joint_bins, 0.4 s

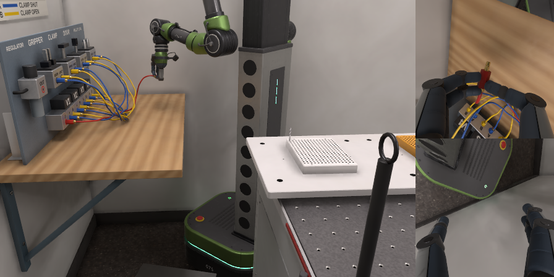R joints 1 -30 44 -23 -29 -10, 5 -217 624, 37 16 -92, 78 48 40, 126, tips 0 -75 146, 12 74 147, -12 74 147. L joints -3 -26 129 -9 -110 -26, 341 205 998, 47 -16 -87, -75 44 -49, 3, tips 0 8 127, 12 -13 132, -12 -11 129. Torso joints 799. Base. Camera -884 1323 1346, 59 -72 -37, -77 -63 -1

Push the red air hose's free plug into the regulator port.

128 128 128 128 128 128 255 128 128 128 128 128 128 128 128 128 161 138 137 154 126 185 0 128 128 128 128 128 128 128 128 128 128 128 128 128
